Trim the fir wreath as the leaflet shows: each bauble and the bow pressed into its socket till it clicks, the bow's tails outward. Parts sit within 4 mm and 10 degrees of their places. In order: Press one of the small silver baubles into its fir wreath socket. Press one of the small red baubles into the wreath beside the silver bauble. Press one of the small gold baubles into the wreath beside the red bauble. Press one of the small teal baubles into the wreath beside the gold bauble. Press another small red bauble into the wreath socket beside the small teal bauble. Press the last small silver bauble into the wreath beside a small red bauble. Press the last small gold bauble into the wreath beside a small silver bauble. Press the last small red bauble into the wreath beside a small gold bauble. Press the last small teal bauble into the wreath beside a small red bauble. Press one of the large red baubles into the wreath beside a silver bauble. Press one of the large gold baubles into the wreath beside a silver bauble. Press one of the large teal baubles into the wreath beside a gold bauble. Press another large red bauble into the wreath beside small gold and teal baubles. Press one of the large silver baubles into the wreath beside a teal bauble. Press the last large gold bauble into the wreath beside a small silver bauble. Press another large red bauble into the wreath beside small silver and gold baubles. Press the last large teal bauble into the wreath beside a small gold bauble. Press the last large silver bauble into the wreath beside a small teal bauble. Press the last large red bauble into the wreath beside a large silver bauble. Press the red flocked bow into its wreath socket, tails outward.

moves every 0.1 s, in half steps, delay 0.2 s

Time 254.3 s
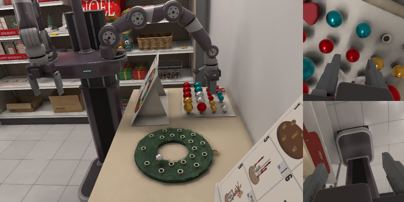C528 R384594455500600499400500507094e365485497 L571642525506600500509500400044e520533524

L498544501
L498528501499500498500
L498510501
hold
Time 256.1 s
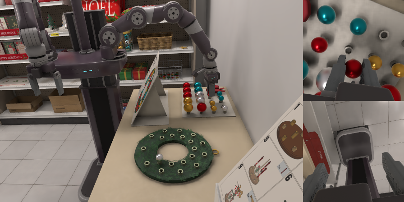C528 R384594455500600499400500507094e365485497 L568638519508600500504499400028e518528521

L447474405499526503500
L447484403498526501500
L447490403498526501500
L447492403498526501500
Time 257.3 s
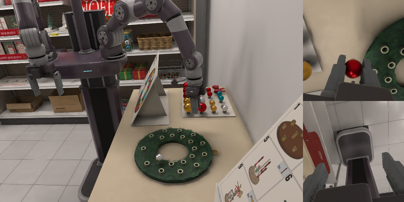C528 R384594455500600499400500507094e365485497 L536631459506600497452500412028e500517484

L447498403498526501500
L447498403498526501500
L447500403498526501500
L447502403498526501500
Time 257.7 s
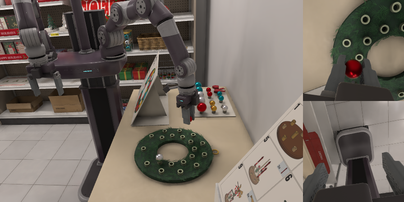C528 R384594455500600499400500507094e365485497 L526631439505600495437500423028e493519472

L447502403498526501500
L447504403498526501500
L447508405498524501500
L452514416498522501500
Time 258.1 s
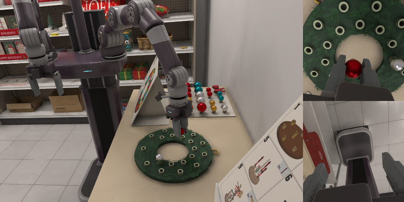C528 R384594455500600499400500507094e365485497 L513632416504600495422500437028e485525462

L459520428498520501500
L472524451497514499500
L484524476
L493516492
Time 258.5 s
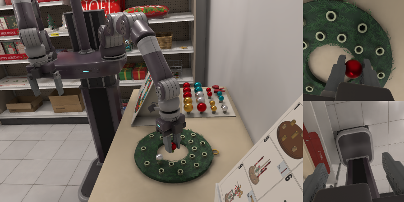C528 R384594455500600499400500507094e365485497 L507636403503600494416499447028e480535455

L497504499500502500500
hold
hold
hold
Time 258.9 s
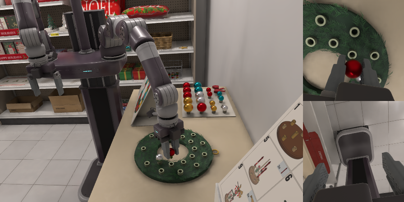C528 R384594455500600499400500507094e365485497 L506638402503600494415499448028e479538454

hold
hold
L498496505
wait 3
L499510503
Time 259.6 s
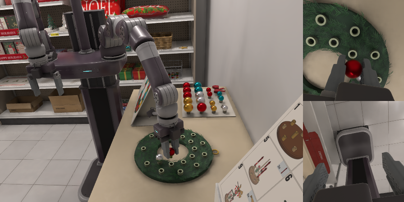C528 R384594455500600499400500507094e365485497 L506638402503600494415499448028e479538454

L499522503
L499528503
L498526501
L497522503
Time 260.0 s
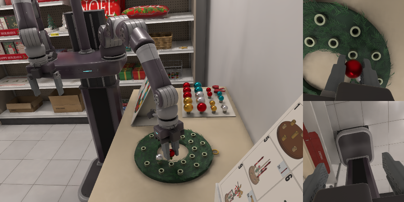C528 R384594455500600499400500507094e365485497 L506642402503600494415499448028e480541454

L497516503
L499514503
L498512501
L498512501
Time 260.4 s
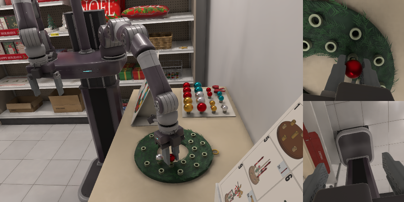C528 R384594455500600499400500507094e365485497 L506646402503600494415499448028e480545453

L498512501
hold
hold
hold
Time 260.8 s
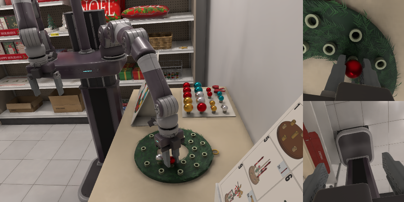C528 R384594455500600499400500507094e365485497 L506649402503600494415499448028e480547453

L498502501500500500515
L499500503500500500512
hold
hold
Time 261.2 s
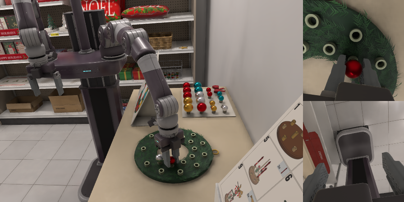C528 R384594455500600499400500507094e365485497 L506649402503600494415499448040e480547453

L497496503
hold
hold
hold
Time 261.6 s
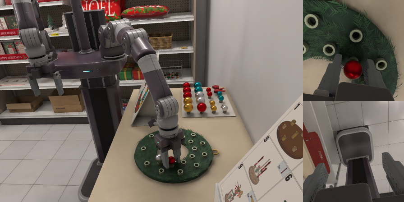C528 R384594455500600499400500507094e365485497 L506649402503600494415499448040e480547453

L499480503
L500460506500498500500
L511440522498492501500
L523434542500484500500
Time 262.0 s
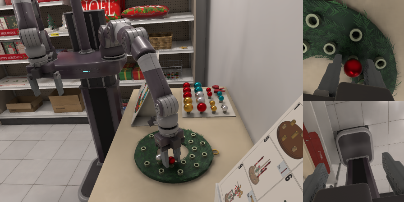C528 R384594455500600499400500507094e365485497 L506645402503600494415499447040e480543454

L541440566500474500500
L553454585500468500500
L558468593501464502500
L560478597501462502504
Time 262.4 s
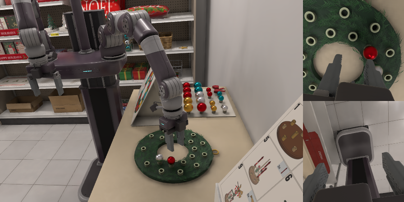C528 R384594455500600499400500507094e365485497 L514634415504600493425499434040e485529461

L559488599501460502500
L561492599500462500500
L561496599502462499500
L561496599502462499500
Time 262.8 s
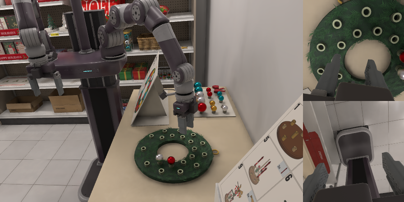C528 R384594455500600499400500507094e365485497 L529631437505600494448497415044e493522471

L561498601500460500500
L561498601500460500500
L561498601502462499500
L561500599502462499500
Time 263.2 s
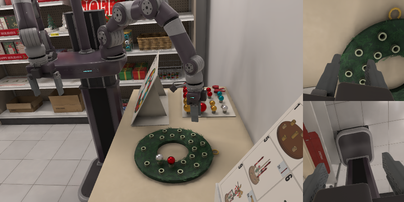C528 R384594455500600499400500507094e365485497 L540631454506600495471497404044e501520483

L562500598500462500500
L562502598500460500500
L561504601500462500500
L561508599502462499500
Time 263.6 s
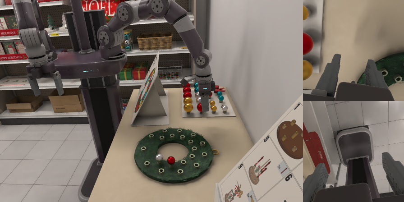C528 R384594455500600499400500507094e365485497 L553631474506600496497496400044e509521495

L558512591502464499500
L549516582500468500500
L535520557499478498500
L520522535501486497500
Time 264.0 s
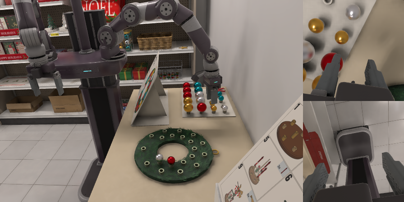C528 R384594455500600499400500507094e365485497 L565634493506600497523496403044e515526506

L508514516
hold
hold
hold
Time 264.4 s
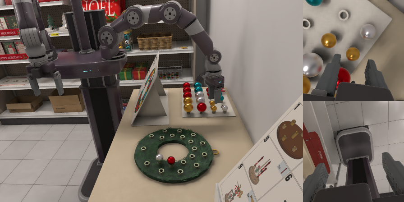C528 R384594455500600499400500507094e365485497 L568637497507600498528496404044e517530508

hold
hold
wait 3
L497516499
L499536498
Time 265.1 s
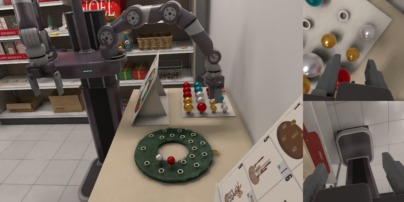C528 R384594455500600499400500507094e365485497 L568637497507600498528496404044e517530508

L497552499
L497556499
L498544501
L498528501
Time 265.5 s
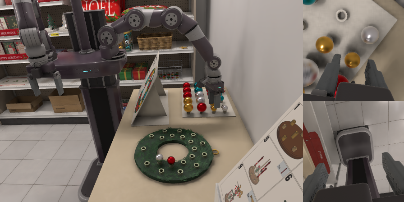C528 R384594455500600499400500507094e365485497 L568647497507600498528497404044e519538508

hold
hold
hold
L498498501500500500460
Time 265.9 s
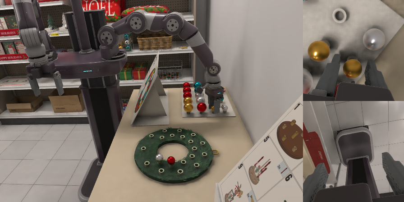C528 R384594455500600499400500507094e365485497 L568651497507600498528496404044e519541507

L498498501500500500460
L498498501500500500460
L498498501500500500490
L498498501500500500490
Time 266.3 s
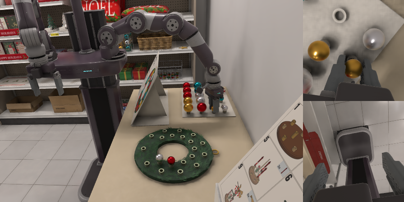C528 R384594455500600499400500507094e365485497 L568651497507600499528497404028e519541507

L499498503500500500490
hold
L498498501
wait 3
L498482501
L497464499
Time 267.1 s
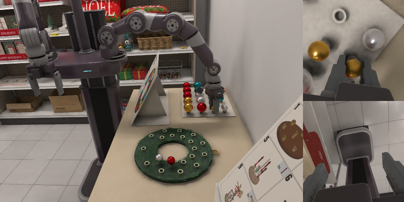C528 R384594455500600499400500507094e365485497 L568651497507600499528497404028e519542507

L490446487500504500500
L479440469500508500500
L467442444500514500500
L456454423498520501500
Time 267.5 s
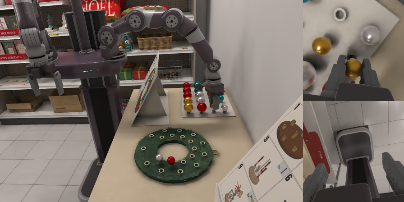C528 R384594455500600499400500507094e365485497 L567644495507600498527496404028e517533506

L449468408499524503500
L447478405501524502500
L447486405500524500500
L447490403498526501500
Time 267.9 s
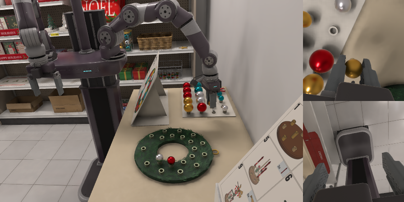C528 R384594455500600499400500507094e365485497 L558635478507600497513497401028e511525495

L445494404498524501500
L445496404498524501500
L445498404498524501500
L447498403498526501500
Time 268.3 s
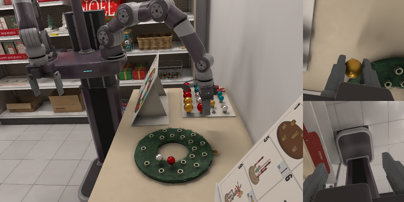C528 R384594455500600499400500507094e365485497 L547634458506600497496497400028e504524483

L447498405498526501500
L447498405498526501500
L447500405498524501500
L447500403498524501500
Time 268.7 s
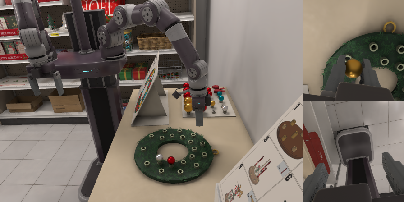C528 R384594455500600499400500507094e365485497 L536634438505600495478497403028e497527472

L447502403499524498500
L447502405499524498500
L452506416498522501500
L459510430498518501500
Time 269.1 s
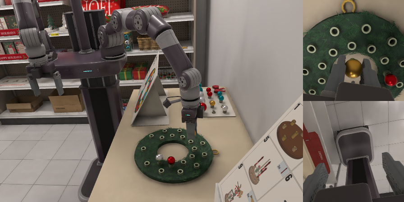C528 R384594455500600499400500507094e365485497 L525634418505600495461497408028e489534462

L473514453497512499500
L483516474497508499500
L492510490
hold
